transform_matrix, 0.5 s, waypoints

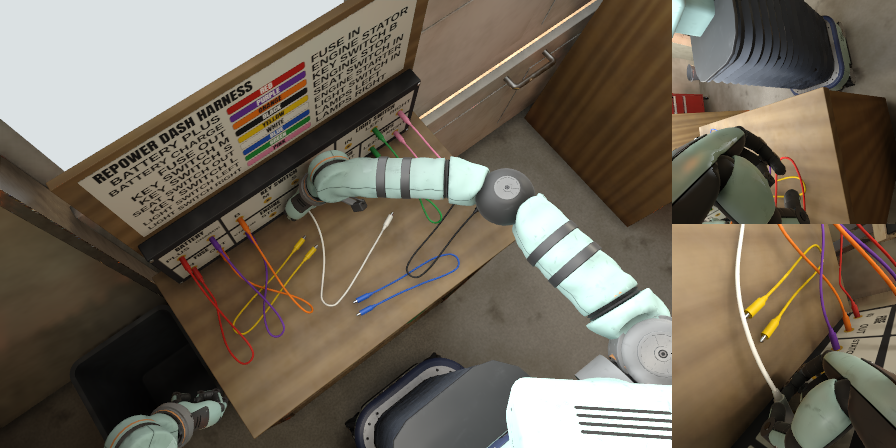R 654 -14 33, 38 -29 -88, 2 95 -31, 0, tips 18 31 89, 16 48 92, 5 38 52. L 445 344 144, 60 3 -80, 52 74 42, 10, tips 14 -23 90, 14 -56 91, 5 -36 63. Base. Camera 302 155 1075, 25 -18 -95, -59 -81 0
right matrix: -0.925 0.020 0.380 0.654 -0.101 0.950 -0.294 -0.014 -0.367 -0.311 -0.877 0.033; gripper: 0.000; thumb: 0.018 0.031 0.089; index: 0.016 0.048 0.092; middle: 0.005 0.038 0.052
left matrix: -0.604 0.523 0.602 0.445 0.670 0.741 0.028 0.344 -0.431 0.420 -0.798 0.144; gripper: 0.010; thumb: 0.014 -0.023 0.090; index: 0.014 -0.056 0.091; middle: 0.005 -0.036 0.063
base: 0.000 0.000 0.000

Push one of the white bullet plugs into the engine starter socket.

right matrix: -0.926 0.025 0.377 0.644 -0.096 0.950 -0.298 -0.014 -0.366 -0.312 -0.877 0.045; gripper: 0.006; thumb: 0.017 0.025 0.090; index: 0.015 0.054 0.091; middle: 0.005 0.038 0.054
left matrix: -0.606 0.526 0.597 0.445 0.673 0.739 0.031 0.344 -0.425 0.420 -0.802 0.144; gripper: 0.011; middle: 0.005 -0.037 0.063
